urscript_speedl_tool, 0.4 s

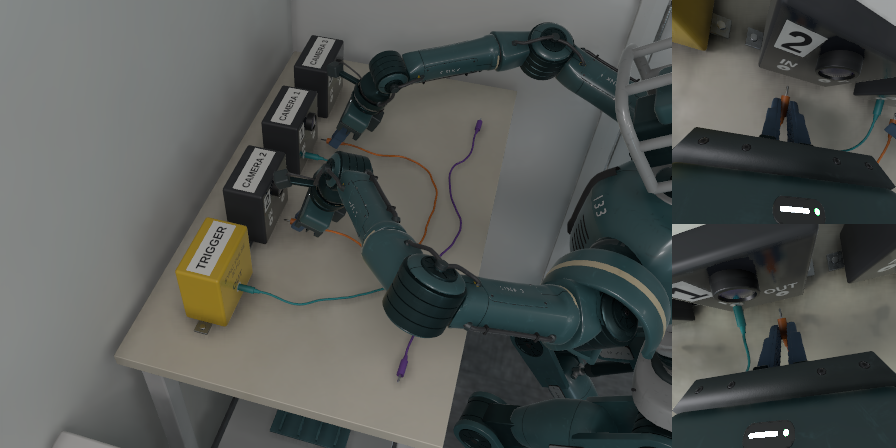R 8 953 1107, -44 89 14, 29 -1 96, 11. L -58 952 880, -40 86 31, 28 -20 94, 10. Base. Camera 996, 0 74 68, 100 -1 0

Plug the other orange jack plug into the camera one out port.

speedl(in_tool([0.027, 0.018, 0.009, 0.00, 0.00, 0.00]), a=5) # right
rq_move(255) # right
speedl(in_tool([0.033, -0.022, 0.011, 0.00, -0.01, 0.01]), a=5) # left
rq_move(254) # left
set_base([0.000, 0.000, 0.000])
